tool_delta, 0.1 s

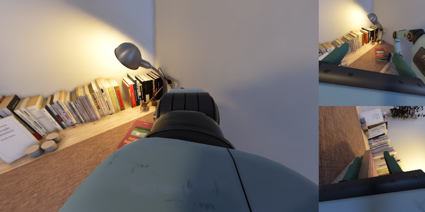R -128 488 258, -96 1 26, 2 -99 11, 58. L -425 16 -89, 33 23 92, 92 16 -37, 110. Camera 563, 0 62 79, 100 0 0

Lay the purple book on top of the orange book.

R506500499499500501500 L500500500
